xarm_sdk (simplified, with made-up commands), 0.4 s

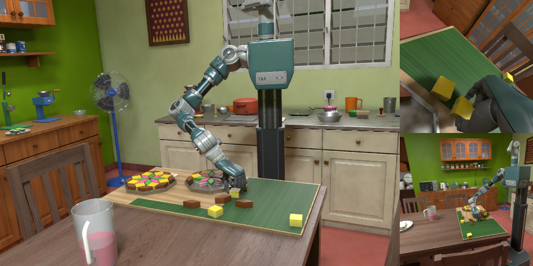R 451 -106 784, 0 0 -100, 9 100 0, 21, tips 15 21 125, 15 72 125, 6 44 74, -10 40 66, -21 39 60. Base. Camera 1658 109 1302, -94 -27 -22, -26 96 -6
arm.set_servo_cartesian([450.7, -106.2, 784.0, 179.9, 0.0, 174.7])
arm.set_gripper_position(190)
arm.move_thumb(15.0, 21.5, 124.6)
arm.move_index(15.3, 72.1, 125.2)
arm.move_middle(6.4, 43.7, 74.0)
arm.move_ring(-10.0, 39.9, 65.9)
arm.move_little(-21.1, 39.3, 59.7)
base.move(0.0, 0.0, 0.0)

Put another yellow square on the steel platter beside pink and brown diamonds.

arm.set_servo_cartesian([449.9, -106.4, 799.0, 180.3, 0.0, 173.7])
arm.set_gripper_position(145)
arm.move_thumb(15.0, 25.1, 123.8)
arm.move_index(15.3, 68.7, 124.4)
arm.move_middle(6.4, 43.7, 71.4)
arm.move_ring(-10.0, 40.7, 63.4)
arm.move_little(-21.2, 39.3, 57.2)
base.move(0.0, 0.1, 0.0)
